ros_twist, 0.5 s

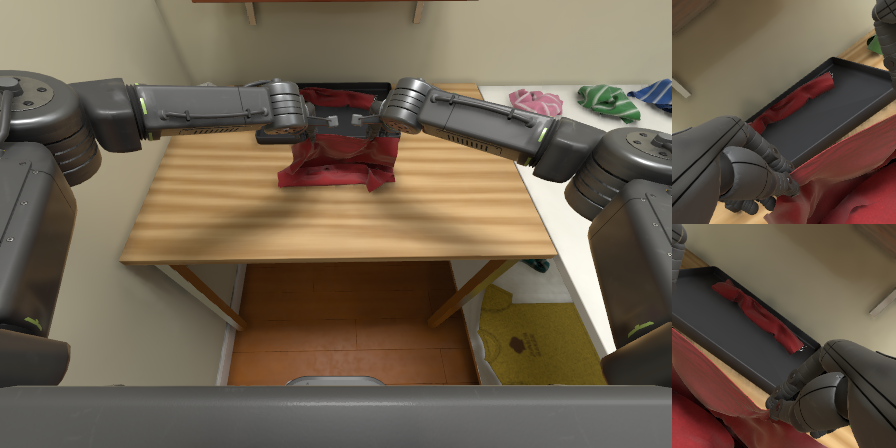R 654 -82 986, 13 14 -98, 99 1 13, 0, tips 12 40 104, 19 43 106, 4 42 107, -10 38 102, -23 40 92. L 649 52 986, 13 -14 -98, -99 -1 -13, 0, tips 12 -39 105, 18 -45 106, 2 -39 105, -11 -38 102, -23 -40 92. Base. Head 0 57. Camera 125 0 1436, 54 0 -84, 0 -100 0

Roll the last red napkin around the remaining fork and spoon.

right_twist: {linear: {x: -0.030, y: 0.001, z: -0.007}, angular: {x: 0.00, y: -0.07, z: 0.00}}
right_gripper: {position: 0.000}
right_thumb: {thumb_x: 0.000, thumb_y: 0.000, thumb_z: 0.000}
right_index: {index_x: 0.000, index_y: 0.000, index_z: 0.000}
right_middle: {middle_x: 0.000, middle_y: 0.000, middle_z: 0.000}
right_ring: {ring_x: 0.000, ring_y: 0.000, ring_z: 0.000}
right_little: {little_x: 0.000, little_y: 0.000, little_z: 0.000}
left_twist: {linear: {x: -0.029, y: 0.000, z: -0.007}, angular: {x: 0.00, y: -0.08, z: 0.00}}
left_gripper: {position: 0.000}
left_thumb: {thumb_x: 0.000, thumb_y: 0.000, thumb_z: 0.000}
left_index: {index_x: 0.000, index_y: 0.000, index_z: 0.000}
left_middle: {middle_x: 0.000, middle_y: 0.000, middle_z: 0.000}
left_ring: {ring_x: 0.000, ring_y: 0.000, ring_z: 0.000}
left_little: {little_x: 0.000, little_y: 0.000, little_z: 0.000}
cmd_vel: {linear: {x: 0.000, y: 0.000}, angular: {z: 0.000}}
head: {pan: 0.00, tilt: 0.00}
